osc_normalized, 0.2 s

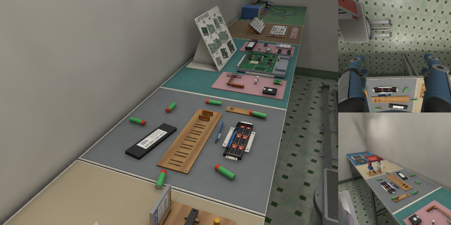R 155 605 281, 0 0 -100, 0 100 0, 126, tips 18 -74 147, 18 74 147, -18 74 147, -18 -74 147. Base. Camera 461 1371 583, 36 -80 -49, -91 -41 0

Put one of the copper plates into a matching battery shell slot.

[0.073, 0.020, -0.006, 0.000, 0.000, 0.000, -0.90, 0.000, 0.044, 0.000, 0.000, -0.044, 0.000, 0.000, -0.044, 0.000, 0.000, 0.044, 0.000, 0.000, 0.000, 0.000]
